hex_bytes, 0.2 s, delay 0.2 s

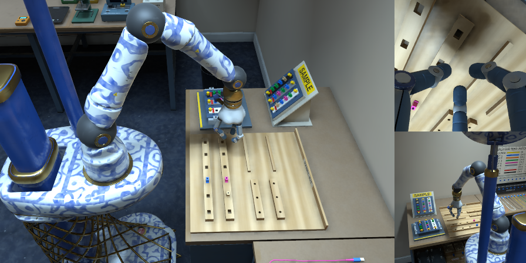R 112 870 840, 1 100 0, 100 -1 7, 25, tips 0 -21 147, 18 11 147, -18 10 146. Base. Camera 962, -1 71 70, 100 1 0

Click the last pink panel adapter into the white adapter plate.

5DD79782D806807818D16800800800800800800800800800800800800
